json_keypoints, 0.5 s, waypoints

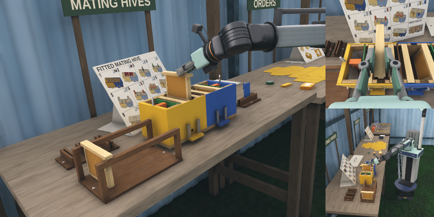R 946 -118 238, 45 -78 -45, -87 -50 0, 19. Camera 1206 748 408, -19 -93 -31, -97 23 -10
{"arm": {"points": [893.0, -25.0, 291.9, 963.2, -108.5, 238.4, 929.6, -127.7, 238.2]}}

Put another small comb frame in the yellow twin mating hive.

{"arm": {"points": [893.2, -25.0, 227.7, 955.4, -113.1, 174.1, 938.0, -123.1, 174.0]}}
